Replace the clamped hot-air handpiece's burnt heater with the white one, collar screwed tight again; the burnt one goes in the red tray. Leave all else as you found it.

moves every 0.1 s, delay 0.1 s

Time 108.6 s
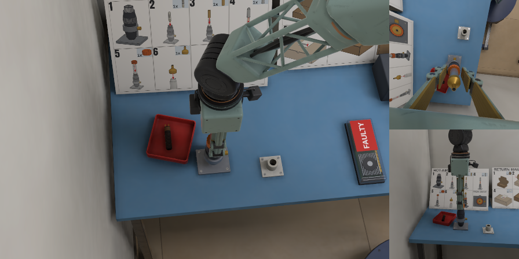C565 R514801385500600500513500401050e581624354

R500500500500461500500
R500500500500462500500
R500500500500462500500
R500500500500461500500
R500500500500464500500
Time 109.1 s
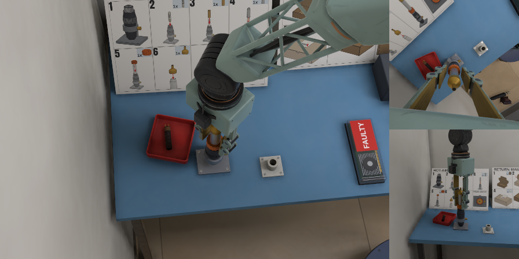C565 R514801385500600500578500438050e581624354

R500500500500478500500
hold
hold
R500500500500501500460
R500500500500501500460
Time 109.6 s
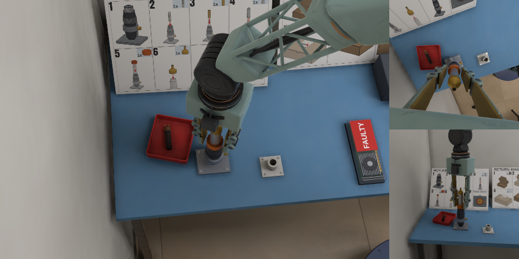C565 R514801385500600500592500461050e581624354

R500500500500500500460
R500500500500500500460
R500500500500503500500
R500500500500517500500
R500500500500532500500
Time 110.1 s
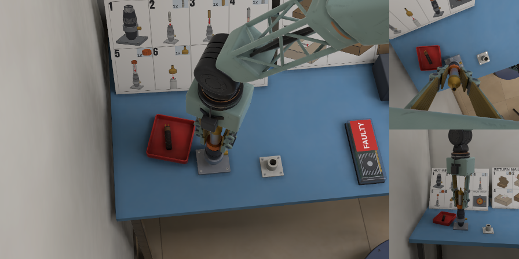C565 R514801385500600500590500456039e581624354

R500500500500538500500
R500500500500539500500
R500500500500538500500
R500500500500538500500
R500500500500539500500
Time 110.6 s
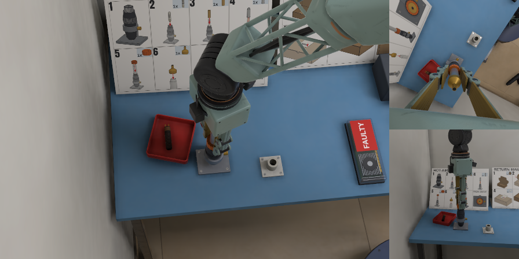C565 R514801385500600500537500407039e581624354

R500500500500539500500
R501500499500539500500
R501500499500539500500
R501500499500538500500
R500500499500538500500
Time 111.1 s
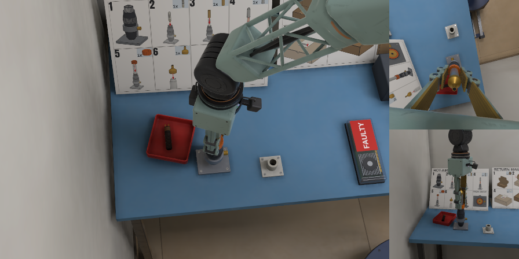C565 R514801385500600500463500407039e581624354

R500500499500539500500
R500500499500539500500
R500500499500538500500
R500500499500538500500
R500500499500539500500
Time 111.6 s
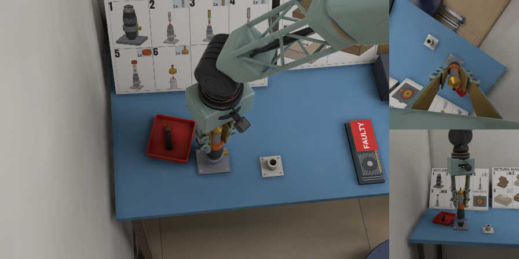C565 R514801385500600500409500458039e581624354

R500500499500539500500
R500500499499538500500
R500500499499538500500
R500500499500539500500
R500500499500539500500
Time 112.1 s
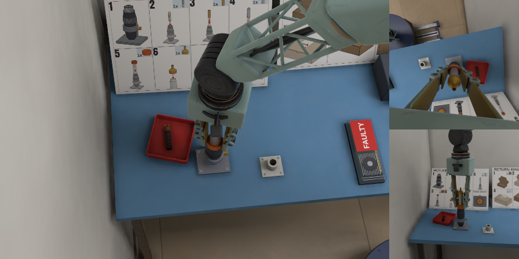C565 R514801385500600500405500532039e581624354

R500500499499538500500
R500500499499538500500
R500500499500539500500
R500500499500539500500
R500500499500538500500
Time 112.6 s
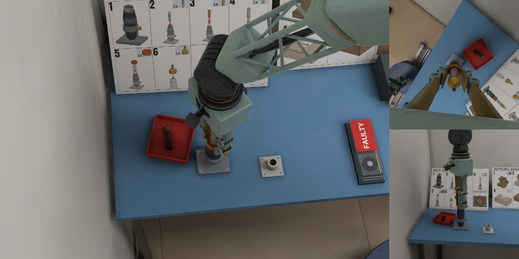C565 R514801385500600500454500589039e581624354

R500500499500538500500
R500500499500539500500
R500500500500536501500
R500500500500522501500
hold
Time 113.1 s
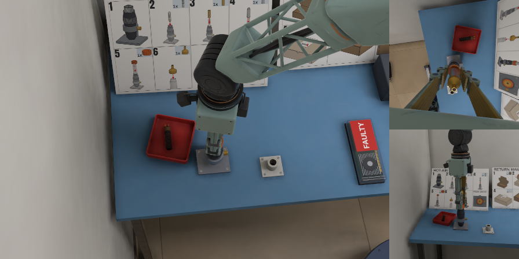C565 R514801385500600500522500598039e581624354

hold
hold
R499500499500500500511
hold
hold
hold
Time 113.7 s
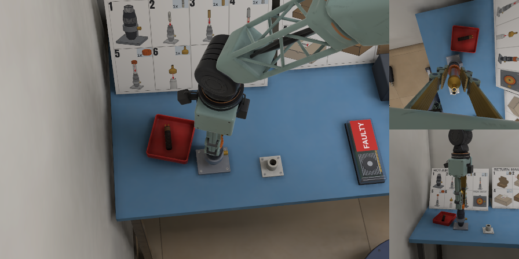C565 R514801385500600500524500597046e581624354

R501500501500490500500
R500500501500474500500
R500500500500464500500
R500500500500462499500
R500500500500461499500
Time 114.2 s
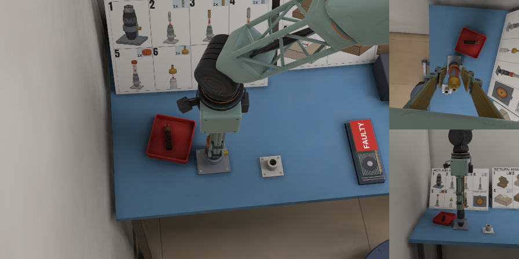C565 R514801385500600500491500600050e581624354

R500500500500461500500
R500500500500461500500
R500500500500462500500
R500500500500462500500
R500500500500461500500
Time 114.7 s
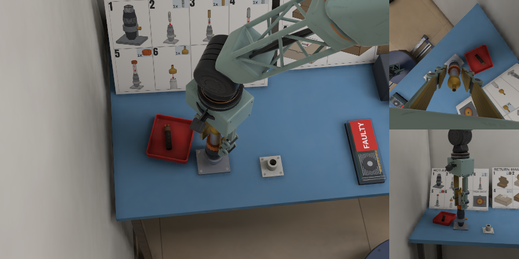C565 R514802385500600500425500566050e580625354

R500500500500461500500
R500501500500461500500
R500500500500462500500
R500500500500462500500
R500500500500461499500
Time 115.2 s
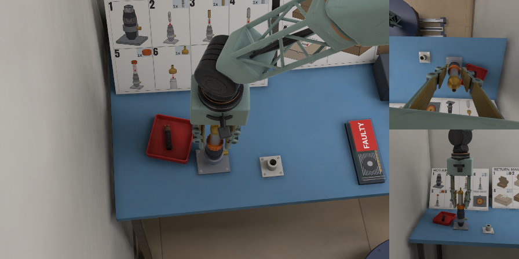C565 R514802385500600500400500496050e581624354

R500500500500461499500
R500500500500462500500
R500500500500462500500
R500500500500461500500
R500500500500461500500
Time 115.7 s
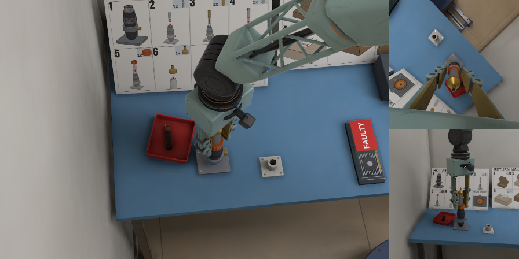C565 R514802385500600500430500428050e580625354

R500499500500462500500
R500500500500462500500
R500500500500462500500
R500500500500462500500
R500500500500461500500
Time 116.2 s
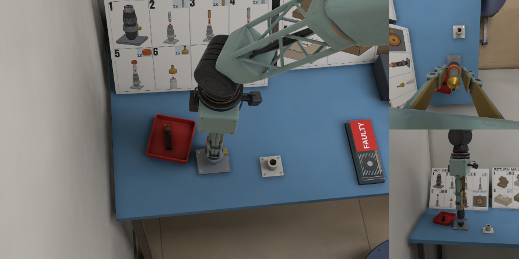C565 R514802385500600500498500400050e581624354

R500500500500461500500
R500500500500461500500
R500500500500462500500
R500500500500462500500
R500500500500461500500
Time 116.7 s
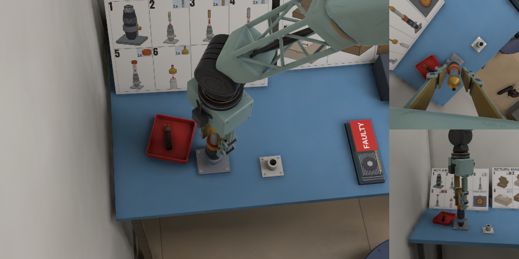C565 R514801385500600500568500426050e581624354

R500500500500470500500
R500500500500487500500
R500500500500498500500
hold
R500500500500500500460
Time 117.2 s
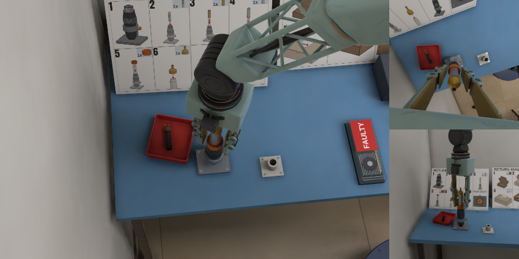C565 R514801385500600500592500461050e581624354

R500500500500500500460
R500500500500501500460
R500500500500501500460
R500500500500500500490
R500500500500500500490
R500500500500509500490
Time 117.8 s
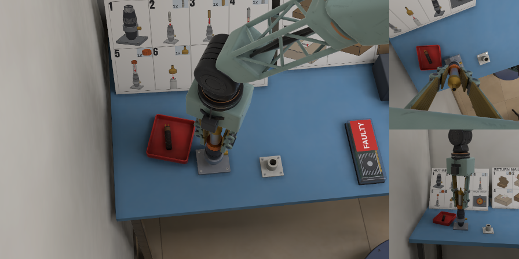C565 R514801385500600500592500461039e581624354

R500500500500525500500
R500500500500536500500
R500500500500538500500
R501500500500538500500
R501500500500539500500
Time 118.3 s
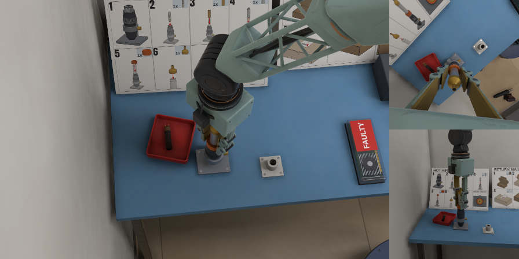C565 R514801385500600500563500422039e581624354

R501500500500539500500
R501500500500539500500
R501500500500539500500
R501500499500538499500
R501500499500538499500
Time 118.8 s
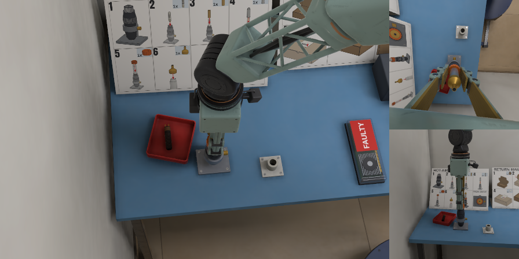C565 R514802385500600500492500400039e581624354

R501500499500539500500
R501500499500539500500
R501500499500538500500
R501500499499538500500
R501500499499539500500
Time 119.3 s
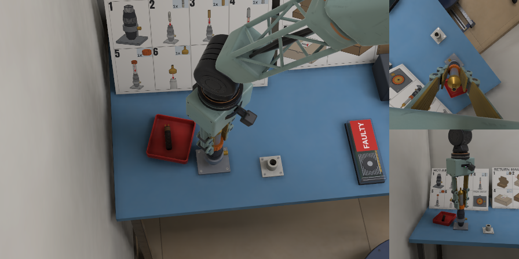C565 R514802385500600501426500433039e581624354

R501500499499539500500
R500500499500538500500
R500500499500538500500
R500500499500539500500
R500500499499539500500
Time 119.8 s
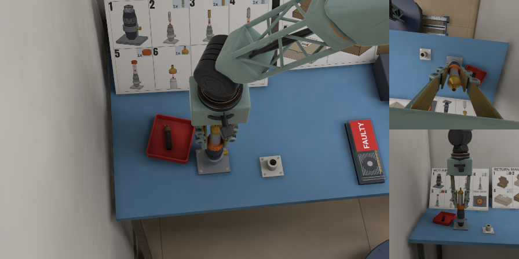C565 R514802385500600501400500502039e580625354

R500500499499539500500
R500500499500539500500
R500500499500539500500
R500500499500538500500
R499500499500538501500
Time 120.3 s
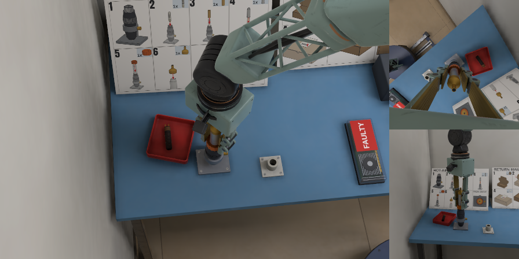C565 R514802385501600501429500571039e580625354

R499500499500539501500
R499500499500540501500
R500500499500540500500
R500500499499539500500
R501500500499531500500
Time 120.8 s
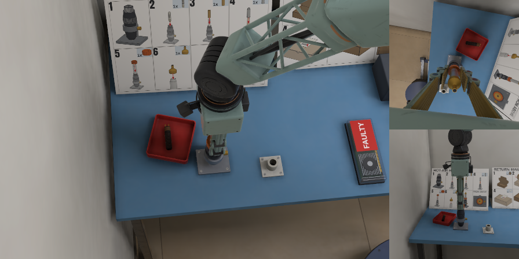C565 R513802385499600501496499600040e580624353

R501500499500516500500
hold
hold
R500500500499500500521
hold
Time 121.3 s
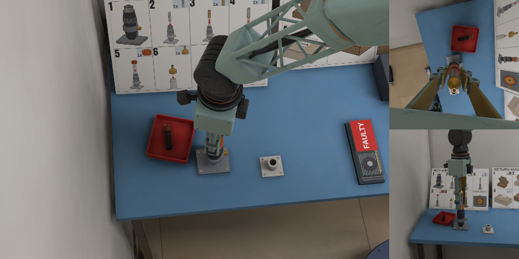C565 R514802385500600501524499597039e580625354

hold
hold
R500499500500500500540
R500493500500500500540
R500484500500500500540
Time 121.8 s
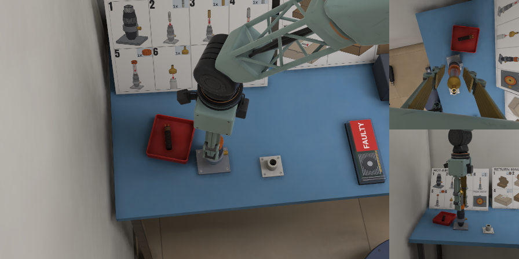C565 R514802385500600500524500597069e580625354

R500469500500500500537
R500457500
R500449500
R500448500
R500448500
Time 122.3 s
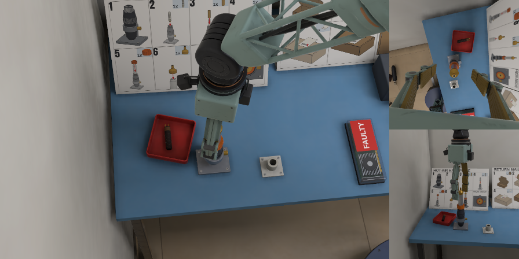C565 R514783385499600500524500597120e590615349

R500448500
R500454500
R500461500
R500474500
R500485500
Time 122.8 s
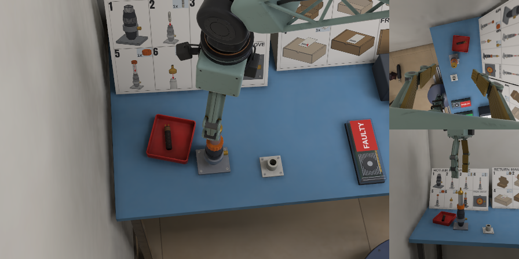C565 R514756385499600500524500597120e603605344

R499494500
hold
hold
hold
hold
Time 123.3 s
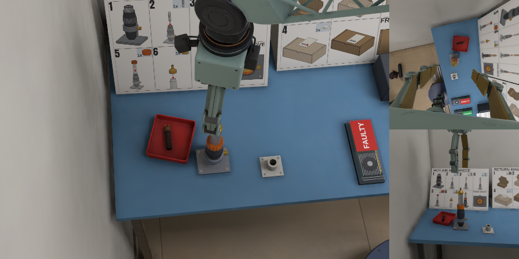C565 R514752385500600500524500597120e604604343

hold
hold
hold
hold
hold
